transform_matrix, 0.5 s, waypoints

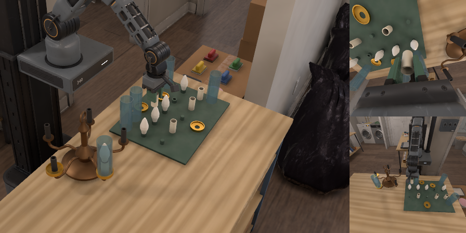R 538 -48 211, 1 0 -100, -11 -99 -1, 26. Base. Camera 1191 -1239 1259, -33 69 -64, 87 49 9
matrix: 0.994 -0.106 0.012 0.538 -0.106 -0.994 0.005 -0.048 0.011 -0.006 -1.000 0.211; gripper: 0.026
base: 0.000 0.000 0.000

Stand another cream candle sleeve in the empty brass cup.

matrix: 0.893 -0.450 0.007 0.483 -0.450 -0.893 0.000 -0.212 0.006 -0.003 -1.000 0.297; gripper: 0.021
